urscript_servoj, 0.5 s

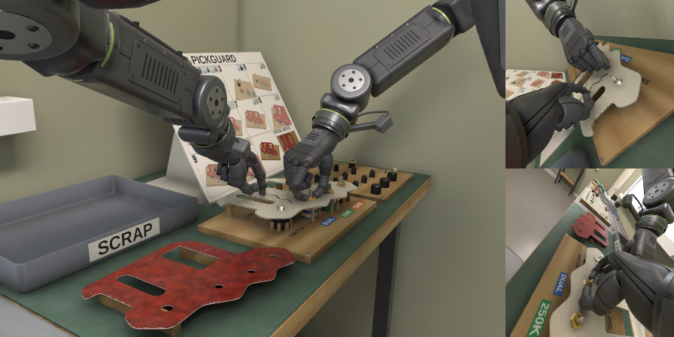R joints 88 30 -124 96 125 -24 -59, 440 -27 28, 0 5 -100, -7 100 5, 6, tips 15 26 90, 15 53 91, 6 36 61, -8 33 54, -18 33 49. L joints 74 44 -103 101 72 -27 -11, 494 78 33, 15 -2 -99, -32 94 -7, 0, tips 28 -66 80, 24 -94 101, 5 -33 54, -8 -32 50, -19 -32 46. Torso joints 794. Base. Camera -68 461 273, 78 -57 -26, -59 -81 1
servoj([1.5396, 0.5190, -2.1650, 1.6795, 2.1808, -0.4231, -1.0236]) # right
rq_move(237) # right
set_thumb([0.015, 0.026, 0.090]) # right
set_index([0.015, 0.053, 0.091]) # right
set_middle([0.006, 0.036, 0.061]) # right
set_ring([-0.008, 0.033, 0.054]) # right
set_little([-0.018, 0.033, 0.049]) # right
servoj([1.2829, 0.7642, -1.8050, 1.7659, 1.2562, -0.4694, -0.1949]) # left
rq_move(255) # left
set_thumb([0.028, -0.066, 0.080]) # left
set_index([0.024, -0.094, 0.101]) # left
set_middle([0.005, -0.033, 0.054]) # left
set_ring([-0.008, -0.032, 0.050]) # left
set_little([-0.019, -0.032, 0.046]) # left
set_torso([0.794])
set_base([0.000, 0.000, 0.0000])

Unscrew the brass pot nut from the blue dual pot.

servoj([1.4016, 0.4658, -1.9405, 1.4607, 2.2700, -0.8853, -1.4942]) # right
rq_move(253) # right
set_thumb([0.015, 0.033, 0.088]) # right
set_index([0.016, 0.047, 0.089]) # right
set_middle([0.006, 0.036, 0.057]) # right
set_ring([-0.008, 0.033, 0.052]) # right
set_little([-0.017, 0.033, 0.047]) # right
servoj([1.2854, 0.7365, -1.8224, 1.7417, 1.2308, -0.5198, -0.1771]) # left
rq_move(254) # left
set_thumb([0.027, -0.066, 0.080]) # left
set_index([0.023, -0.062, 0.106]) # left
set_ring([-0.008, -0.032, 0.049]) # left
set_little([-0.018, -0.032, 0.046]) # left
set_torso([0.791])
set_base([0.000, 0.000, -0.0002])
